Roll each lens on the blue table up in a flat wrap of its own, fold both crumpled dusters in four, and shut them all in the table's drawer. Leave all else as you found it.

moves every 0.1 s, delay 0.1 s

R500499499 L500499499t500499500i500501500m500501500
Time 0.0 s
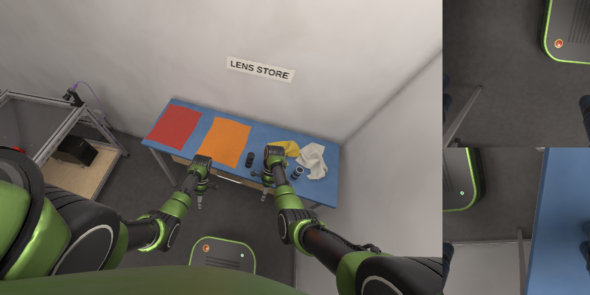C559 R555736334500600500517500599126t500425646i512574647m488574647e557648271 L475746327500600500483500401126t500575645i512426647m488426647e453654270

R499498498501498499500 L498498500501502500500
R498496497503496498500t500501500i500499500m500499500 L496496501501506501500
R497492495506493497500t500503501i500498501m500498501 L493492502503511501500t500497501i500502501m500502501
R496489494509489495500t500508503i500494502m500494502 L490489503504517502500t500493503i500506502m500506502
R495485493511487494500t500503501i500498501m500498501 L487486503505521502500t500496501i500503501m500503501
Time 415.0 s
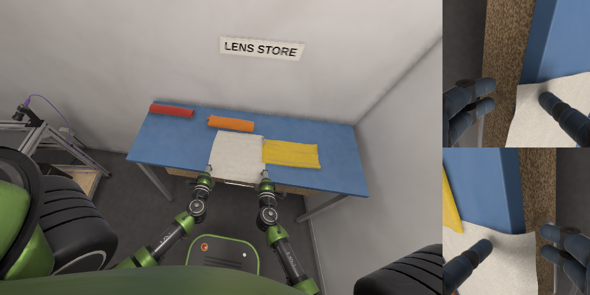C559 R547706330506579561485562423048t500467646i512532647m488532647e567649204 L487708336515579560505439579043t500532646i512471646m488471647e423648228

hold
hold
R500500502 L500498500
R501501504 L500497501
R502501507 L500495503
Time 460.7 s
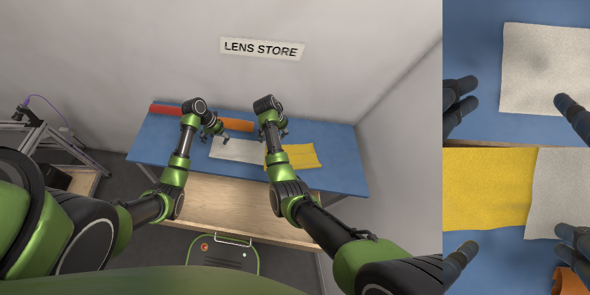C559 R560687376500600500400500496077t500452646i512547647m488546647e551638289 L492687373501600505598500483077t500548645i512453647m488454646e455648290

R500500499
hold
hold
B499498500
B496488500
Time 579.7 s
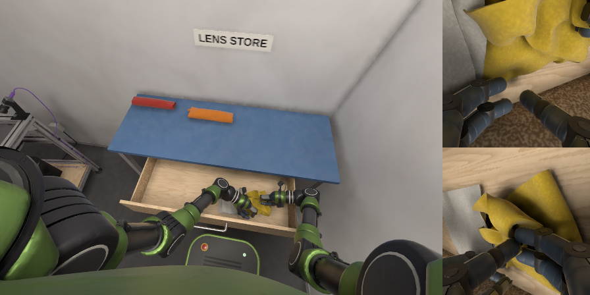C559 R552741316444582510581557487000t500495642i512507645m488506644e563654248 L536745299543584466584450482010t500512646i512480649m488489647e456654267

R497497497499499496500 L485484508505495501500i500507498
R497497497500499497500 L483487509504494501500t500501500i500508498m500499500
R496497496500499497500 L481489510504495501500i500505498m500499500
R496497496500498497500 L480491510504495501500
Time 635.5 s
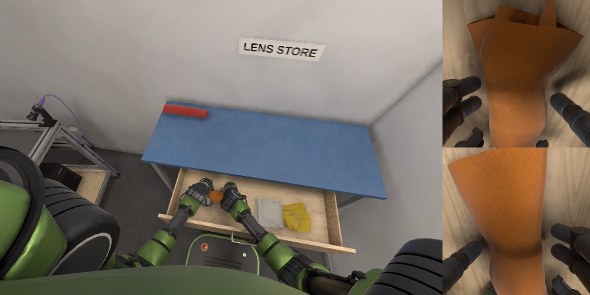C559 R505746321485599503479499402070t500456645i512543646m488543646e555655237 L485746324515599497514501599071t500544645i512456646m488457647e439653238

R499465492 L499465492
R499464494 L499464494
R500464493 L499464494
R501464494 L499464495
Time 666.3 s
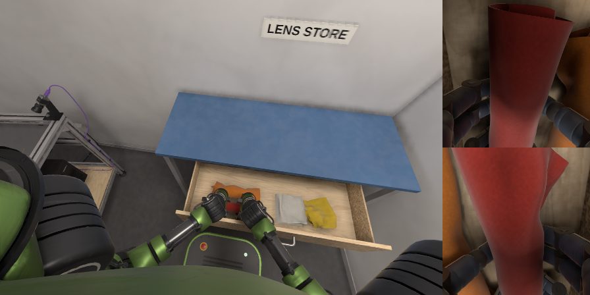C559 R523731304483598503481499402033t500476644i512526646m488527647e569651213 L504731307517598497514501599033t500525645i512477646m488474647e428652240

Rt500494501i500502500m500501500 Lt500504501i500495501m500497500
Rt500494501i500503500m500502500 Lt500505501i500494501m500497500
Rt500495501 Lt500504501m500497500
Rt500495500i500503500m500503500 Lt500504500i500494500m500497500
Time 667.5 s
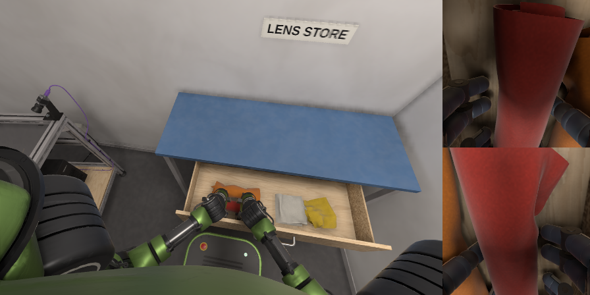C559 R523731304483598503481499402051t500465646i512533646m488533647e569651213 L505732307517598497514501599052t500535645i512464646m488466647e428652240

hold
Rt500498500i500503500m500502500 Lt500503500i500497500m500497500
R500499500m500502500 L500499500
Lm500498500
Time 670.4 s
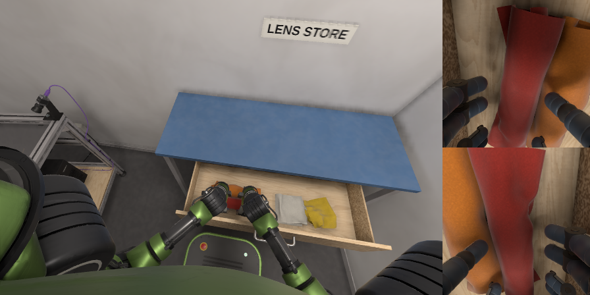C559 R523719307483598503481499402057t500462645i512537646m488536647e569651212 L505719310517598497514501599058t500538645i512463647m488463647e428652239

hold
hold
R502495500 L498494500
R504489501 L497488502
R507480501 L494479503
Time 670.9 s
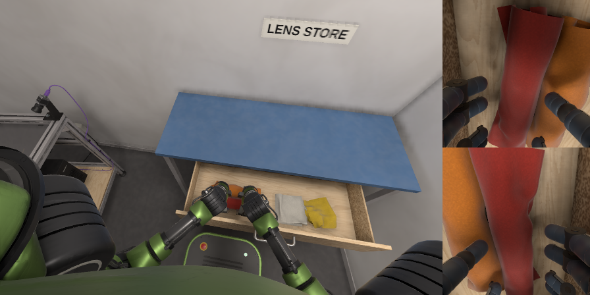C559 R523718307483598503481499402057t500462645i512537646m488536647e569651212 L505719310517598497514501599058t500538645i512463647m488463647e428652239

R509472502 L492473505
R511468502 L491468505
R511466502 L490466506
R512465502500500499500 L490465506
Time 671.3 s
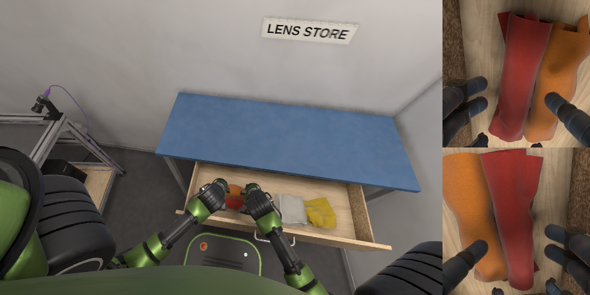C559 R526711308482598503481499402057t500462645i512537646m488536647e568651210 L503712311517598497513500599058t500538645i512463647m488463647e428651237

R511465502 L490465506
R511465503 L490465506
R511466503 L490466506
R510471503 L492472505
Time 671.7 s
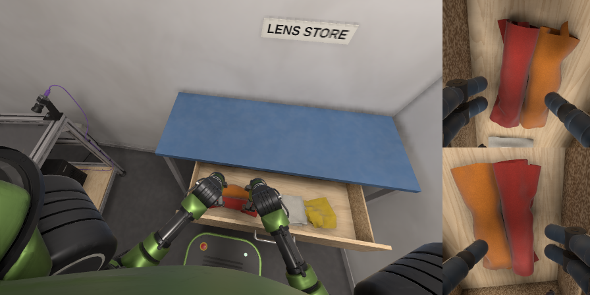C559 R530699308483598503480499402057t500462645i512537646m488536647e566651209 L499699314517598497513500599058t500538645i512463647m488463647e429651235

R507478501 L494478504
R504487500 L496487502
R502493500
hold
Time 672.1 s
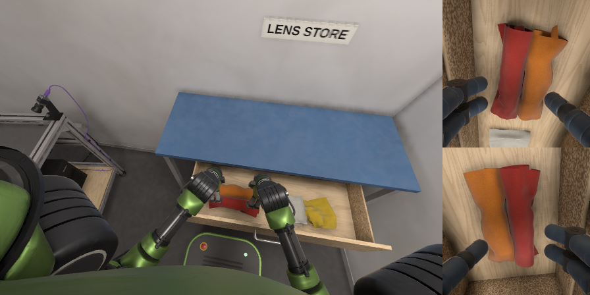C559 R532693309483599503480499402057t500462645i512537646m488536647e565651209 L498693315517598497514500599058t500538645i512463647m488463647e429651235

hold
hold
hold
R500496499e500496500 L500496499e500496500
R500490499e500490500 L500489499e500490500
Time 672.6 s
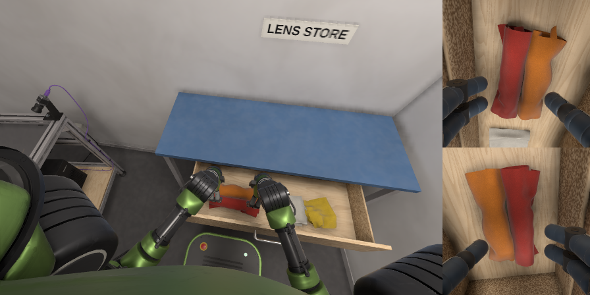C559 R532692309483599503481499402057t500462645i512537646m488536647e565651210 L497693315517598497514501599058t500538645i512463647m488463647e430651235

R500481499e500481500 L500480499e500482500
R500472500e500476500 L500472500e500476500
R500466500e500472501 L500466500e501472501
R500465500e500471501 L500465500e501471501
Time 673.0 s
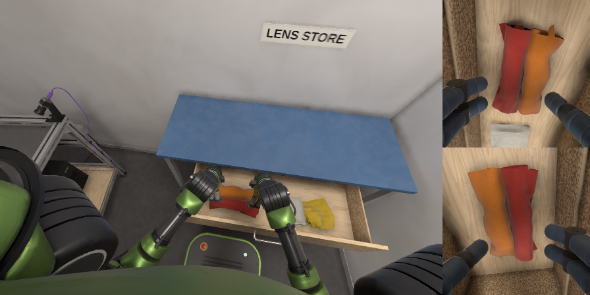C559 R532692309483599503481499402057t500462645i512537646m488536647e565652209 L497692315517598497514501599058t500538645i512463647m488463647e430652235

R499467499e500471500 L500467500e500471500
R499470499e500471500 L500470499e500471500
R499471499e500471500 L500471499e500471500
R500472500e500471500 L500472499e500471500
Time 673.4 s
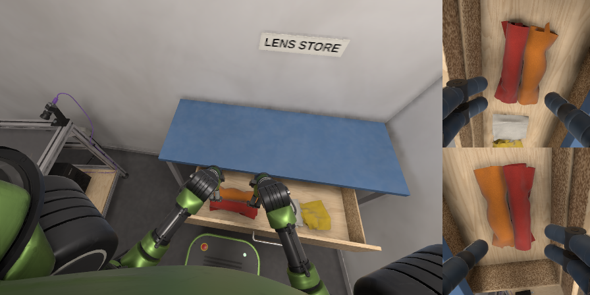C559 R532691309483599503481499402057t500462645i512537646m488536647e565652210 L497691315517598497514500599058t500538645i512463647m488463647e430652235

R500471500e500471500 L500472499e500471500
R500471500e500471500 L500472499e500471500
R500470499e500471500 L500471500e500471500
R500472499e500471499 L500472500e500471500
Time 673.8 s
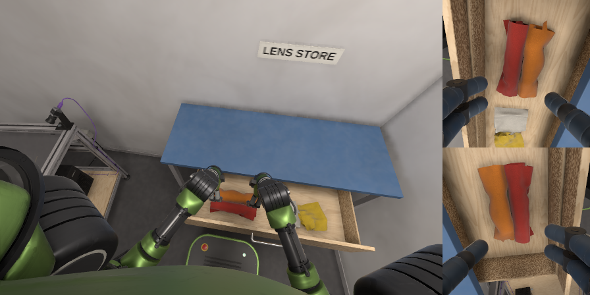C559 R532691309483599503481499402057t500462645i512537646m488536647e565652210 L498691315517598497514501599058t500538645i512463647m488463647e430652235

R500476499e500471499 L500475500e499471499
R500483499e501476498 L500483499e499476499
hold
hold
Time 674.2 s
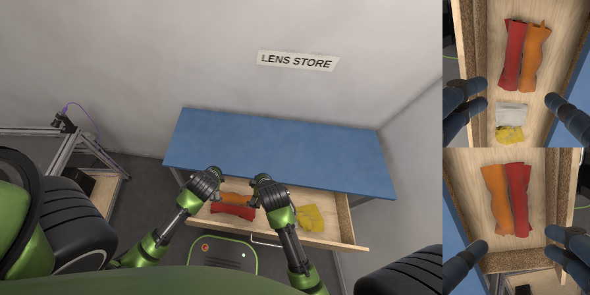C559 R532692309483599503481499402057t500462645i512537646m488536647e565651210 L498693315517598497514501599058t500538645i512463647m488463647e430651235

hold
hold
B499500500
B490500500
B475500500
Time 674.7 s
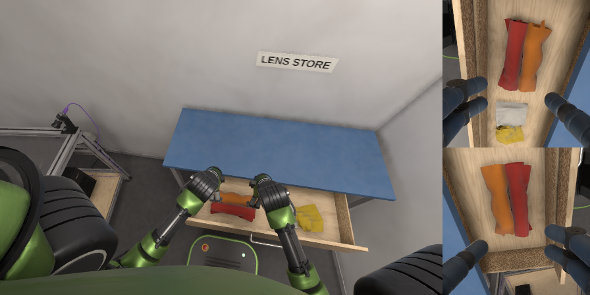C559 R532692309483599503481499402057t500462645i512537646m488536647e565651209 L498693315517598497514501599058t500538645i512463647m488463647e429651235

L499498497 B462500501
B457499501
B463499501
B478500500
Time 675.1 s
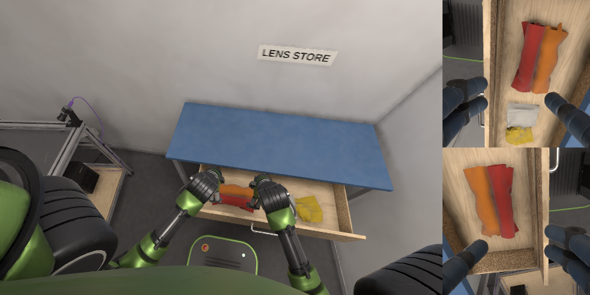C559 R532692308483599503481500402057t500462645i512537646m488536647e566651211 L497692314517598497514500599058t500538645i512463647m488463647e429651237

hold
hold
hold
hold
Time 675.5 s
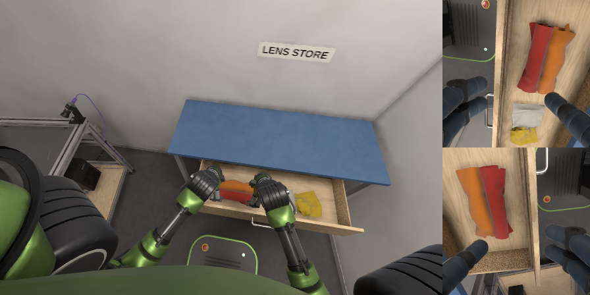C559 R532693310483599502481499402057t500462645i512537646m488536647e565651210 L498693316517598497514501599058t500538645i512463647m488463647e430651235

hold
hold
hold
hold
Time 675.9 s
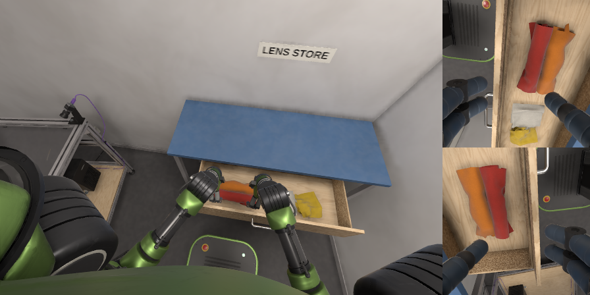C559 R532692309483599503481500402057t500462645i512537646m488536647e565651211 L497692315517598497514500599058t500538645i512463647m488463647e429651236

hold
hold
hold
hold
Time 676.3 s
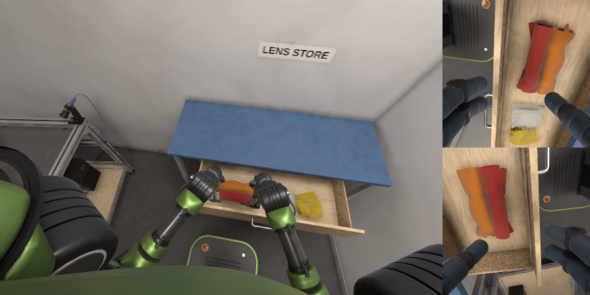C559 R532692309483599503481499402057t500462645i512537646m488536647e565651209 L497693315517598497514501599058t500538645i512463647m488463647e429651234

hold
R501500497501504500500 L499499499m500499500
R503502496502509500500t500501500m500499500 L497500499500499500500t500502500i500499500m500498500
R505504494504515500500i500499500 L495500500
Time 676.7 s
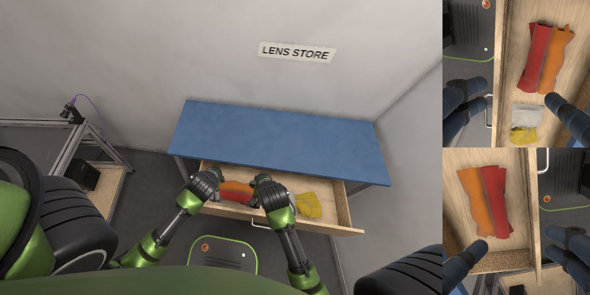C559 R532692309483599503479500402057t500462645i512537646m488536647e565651210 L497693315517598497514500599058t500538645i512463647m488463647e430651235

R507505492505520500500i500500501m500499500 L493500499500498500500t500502500i500498500m500498500
R508505490506524500500t500504500i500497500m500497500 L492500499500497500500
R509506489506526499500t500502500i500498500m500499500 L492500498t500502500i500498500m500498500
R509506489506527499500t500504500i500497500m500497500 L491500498499497500500i500498500
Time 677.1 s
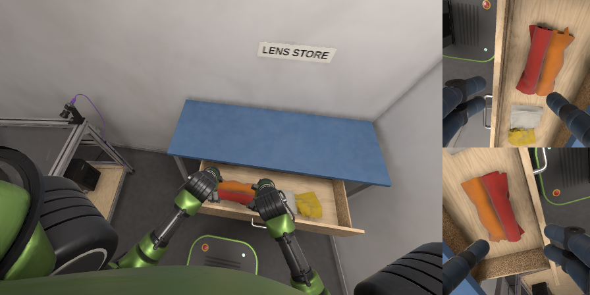C559 R534694307485598511459504409053t500464646i512536647m488535647e569649206 L495693315517598497511501599062t500540645i512461647m488461646e429651234

R508507489506527499500t500501500i500499500m500499500 L491500499499497500500t500502500i500498500m500498500
R508507489506527500500t500499500i500499500 L491500500i500498500m500498500
R508508489506527500500t500499500i500499500 L491500500500497500500t500502500i500498500m500498500
R508508489506527500500 L491500499500497500500i500498500m500498500
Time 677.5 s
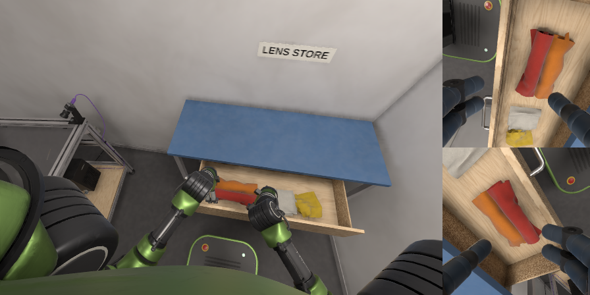C559 R537696304490597521435510425051t500465646i512534646m488534647e574648204 L493693315517598497508502600065t500542645i512459647m488459646e429650232

R507508489506527499500t500501500 L490500499t500502500i500498500m500498500
R507508489506526499500t500504500i500497500m500497500 L490500499500497500500i500498500m500498500
R506508488506526499500t500502500i500498500m500498500 L490500499t500502500i500498500m500498500
R506508488506526501500t500504500i500497500m500497500 L490500499499497501500t500502500i500498500m500498500
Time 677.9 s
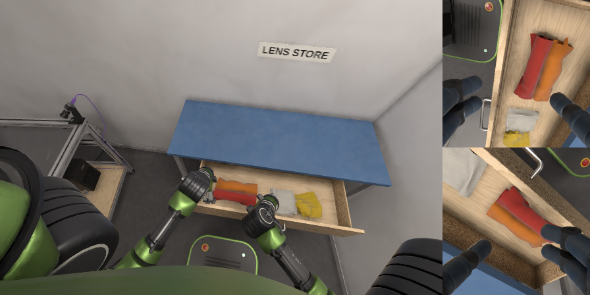C559 R540699300498596529416514447048t500467646i512533647m488533647e579647207 L490693315518598497505502600069t500544645i512457647m488457646e428650230

R506509488507526502500t500499500i500499500m500499500 L490500500499497501500t500503500i500498500m500498500
R507509487508525505500t500499500 L489500500499497501500t500502500i500498500m500498500
R507509486508524508500t500499500 L489500499500497500500t500502500i500497500m500497500
R507509485509523511500 L489500499500497500500i500498500m500498500
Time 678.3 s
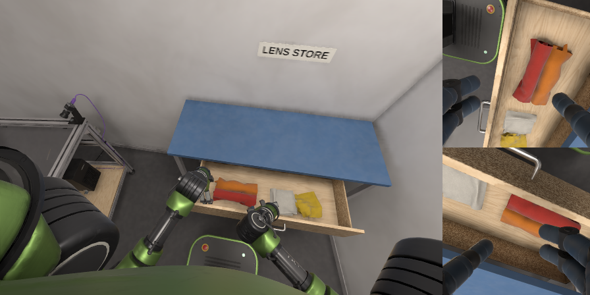C559 R542702297504593537405515473046t500467646i512531647m488531647e582648209 L487693315517599497502503600074t500546645i512455647m488455647e429649228

R506509484510522512500t500501500i500499500m500499500 L489500499500496500500t500502500i500497500m500497500
R506509483510522512500 L488500499499496501500t500502500i500498500m500498500
R506510483510522512500 L488501499499496501500t500503500i500498500m500498500
R506510483510522512500 L488501500t500502500
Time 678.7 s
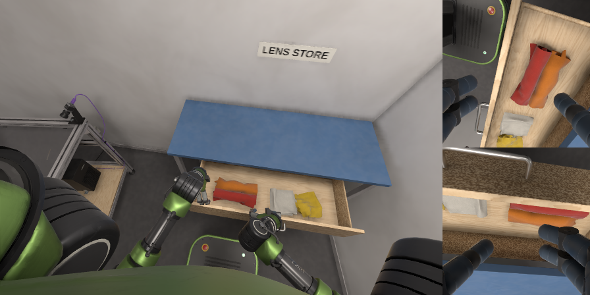C559 R544704292503589545400504498045t500468646i512531647m488531647e586646208 L483693315517599497498503600078t500548645i512453647m488453647e429649226

R506511483510522512500t500501500m500499500 L488501500500497501500t500502500i500498500m500498500
R505511483511522512500 L488500500500497500500i500498500m500498500
R505511484511522513500i500499500 L487500499500496501500t500502500i500497500m500497500
R505511484511522513500 L487500499499496500500t500502500
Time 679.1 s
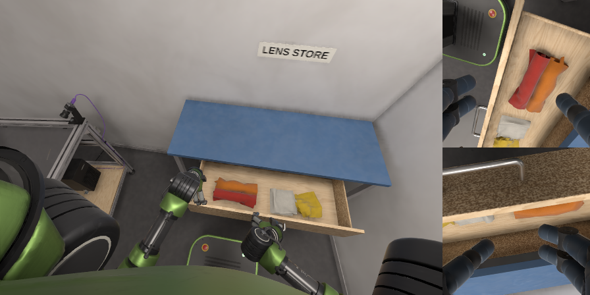C559 R545708287504584555403490521044t500469646i512530647m488530647e591643207 L479693315516599497495503600082t500550645i512451647m488451647e429648224

R505511485510522513500t500501500 L487501500499496501500t500503500i500497500m500497500
R505512485510522512500 L487501500499496501500t500502500i500498500m500498500
R505513487510522512500t500501500m500499500 L487501500500497501500t500502500i500498500m500498500
R505514488510522513500i500499500 L487501500500497501500
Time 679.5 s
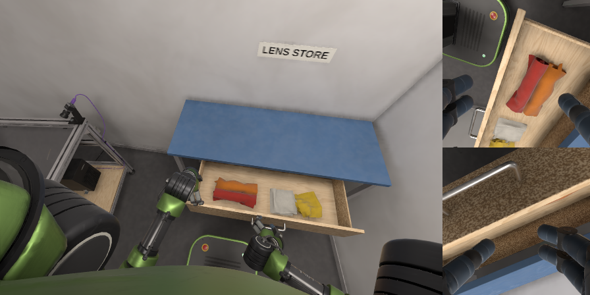C559 R547711283507577563412474541043t500469646i512530647m488530647e597641209 L475694315516599497491504599087t500553646i512448647m488448647e431647222

R505514490509522513500t500501500 L488501500500497500500t500503500i500497500m500497500
R506515491507522515500m500499500 L488501501500496500500
R506515492505521516500 L488500500500496500500t500503500i500497500m500497500
R506516493503520518500i500499500m500499500 L487500500499496501500
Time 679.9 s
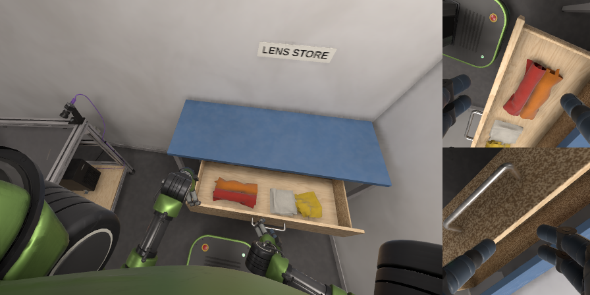C559 R549715280511572568429458556041t500470646i512529647m488529647e600640211 L472694315516599498487504599092t500555646i512446647m488446647e432647220

R506517493502520519500t500501500 L487500500499496501500t500503500i500497500m500497500
R506518493502520519500t500504499i500497499m500497499 L487501500499496501500
R506519493502520519500t500501500i500499500m500499500 L487501500500496501500t500503500i500497500m500497500
R505520494502520519500i500499500m500499500 L487501500500496501500
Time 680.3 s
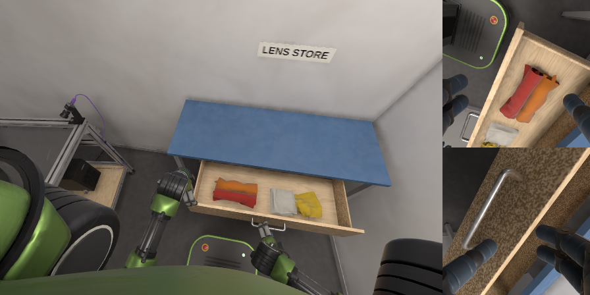C559 R551721278512572568452445568038t500472645i512527646m488527646e599638205 L468694315515599497483505598098t500558646i512443647m488443647e434647218

R505521494502519519500t500500501 L487501501500496501500t500503500i500497500m500497500
R505522495502519519500 L487501501499496501500t500502500
R506522495502519519500t500501500 L487501501499496501500t500503500i500497500m500497500
R506523496502520519500i500499500m500499500 L488500501499496500500
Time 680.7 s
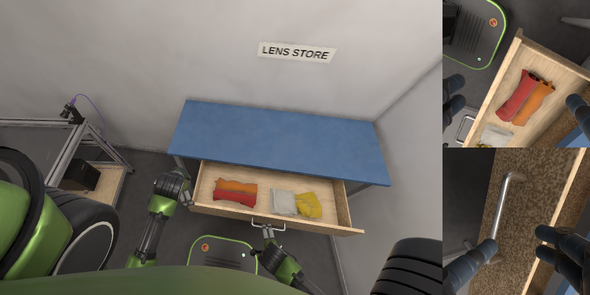C559 R552728276512573567479436574037t500472646i512527646m488527646e595637196 L464694315514599498479505598103t500561646i512440647m488440647e436646217

R505523497502519518500 L488500501500496500500m500498500
R504520498502516515500 L490500501500497500500
R503515499501512512500 L491501501500498501500
R502509499501508507500
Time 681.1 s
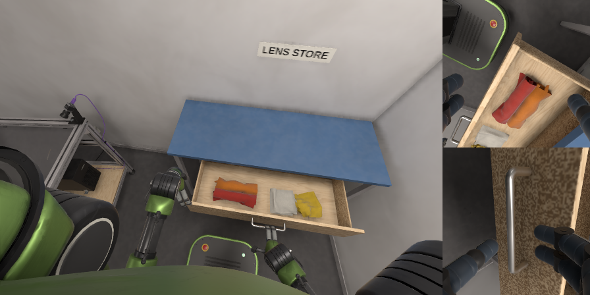C559 R554735276511574566506433574036t500473646i512526646m488526646e582636187 L461694316514599498475506597107t500563646i512439647m488438647e438646216

hold
L499500500500499500500
hold
hold
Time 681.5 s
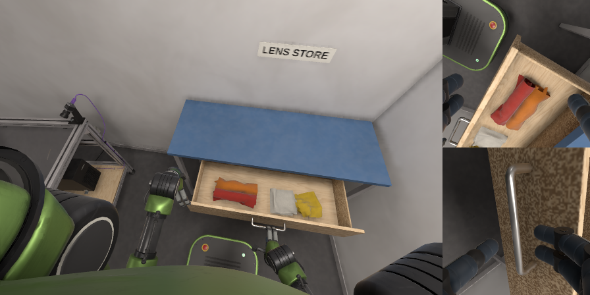C559 R555736275512574566513433573036t500473646i512526646m488526646e577636184 L460695316514599498474506596107t500563646i512439647m488438647e439646216

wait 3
L500500501
hold
hold
L499500501
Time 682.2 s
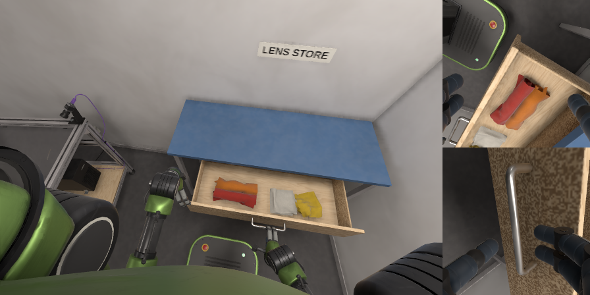C559 R555736275512574566513433573036t500473646i512526646m488526646e577636184 L460695316514599498474506596107t500563646i512439647m488438647e439646216

hold
hold
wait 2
R500502502t500503499i500499500m500499500
R501506505501500500500t500506498i500497499m500496499
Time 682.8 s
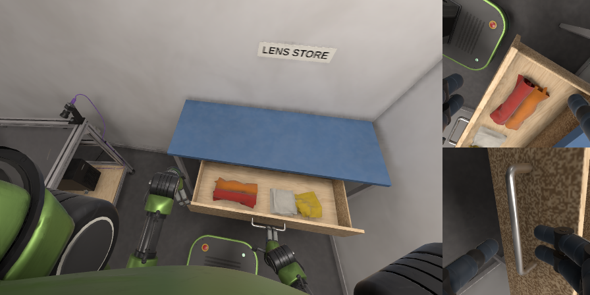C559 R555736275512574566513433573036t500473646i512526646m488526646e577636184 L459695316514599498474506596107t500563646i512439647m488438647e439646216

R501510508502500500500t500501500i500500501m500499500
R501514511t500503500i500497500m500497500
R502516512503500500500t500501501
R502517513503500499500t500502500i500498500m500499500
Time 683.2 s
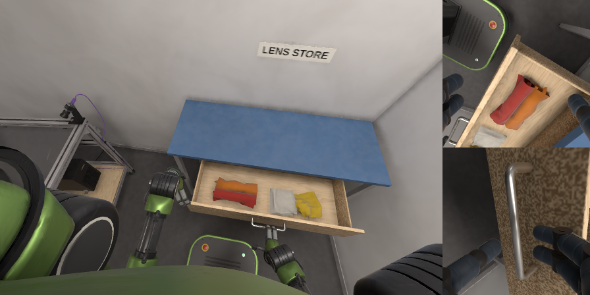C559 R555739277512573567513432572031t500476645i512525647m488524646e574638185 L459695316514599498474506596107t500563646i512439647m488438647e439646216

R502517514503500499500t500506498i500495499m500496499
R502516514503500499500t500501500i500499500m500500501
R502513512t500503500i500498500m500497500
R502509509502500500500t500497502m500500501
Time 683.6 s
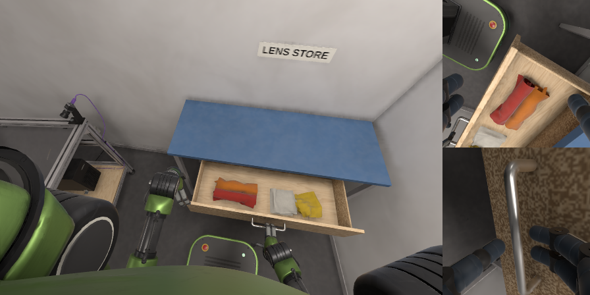C559 R556744281512571570512429570023t500481644i512521646m488521646e570641188 L459695316514599498474506596107t500563646i512439647m488438647e439646216

R501505506t500498501
hold
hold
hold
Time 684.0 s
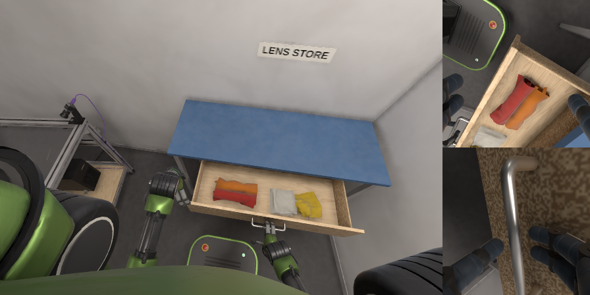C559 R556746284512570571512428569025t500478646i512521646m488521647e567642190 L459695316514599498474506596107t500563646i512439647m488438647e439646216

hold
Rt500506500i500496501m500494500
hold
Ri500495500m500494500
Rt500506500i500494500m500494500
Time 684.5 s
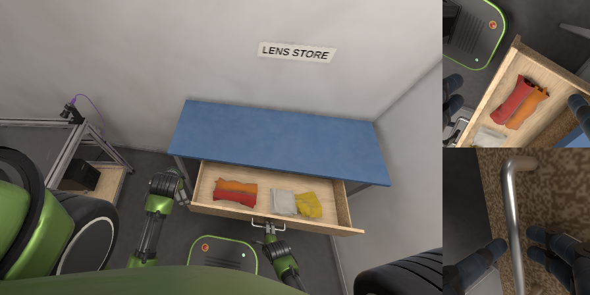C559 R556746284512570571512428569017t500483646i512518647m488517647e567642190 L459695316514599498474506596107t500563646i512439647m488438647e439646216

Rt500506500i500494500m500494500
Rt500506500i500494500m500494500
Rt500501500i500494500m500494500
R500500500i500494499m500499499
